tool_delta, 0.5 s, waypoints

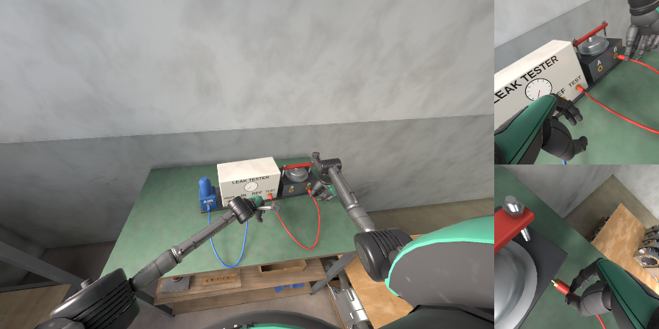R 319 629 495, -42 91 -4, 89 42 19, 11, tips 21 37 125, 22 53 124, 4 73 125, -10 40 66, -21 39 59. L 58 603 377, 26 97 -3, -12 0 -99, 27, tips 15 -26 124, 23 -68 126, 6 -68 125, -10 -40 66, -22 -39 59. Base. Camera 1502, 0 65 76, 100 0 0

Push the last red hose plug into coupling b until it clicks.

R523498499500501500489t502514496i498487493m500499500r500500500l500500500 L500500500500500500501t500500500i500500500r500500500l500500500 B500500499
